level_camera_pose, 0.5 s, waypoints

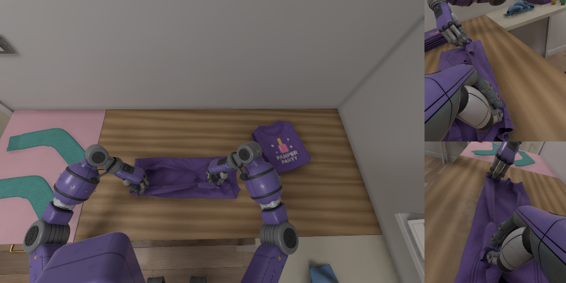R 43 844 246, 0 94 -33, -97 9 24, 2, tips 17 42 122, 22 59 125, 4 59 125, -13 54 121. L -278 862 215, 0 94 -33, -100 0 -1, 0, tips 17 -43 122, 22 -57 125, 5 -56 124, -13 -53 121. Base. Camera 903, 3 89 46, 100 -3 0
R511711311500594467403509524002t500500500i500500500m500500500r500500500 L431715304500594467400500499000t500500500i500500500m500500500r500500500 B500500500

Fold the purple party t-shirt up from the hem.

R511713313500594466403509524000t500512495i499489496m500495497 L431716304500595467400500499000t500489495i499509496m500504498
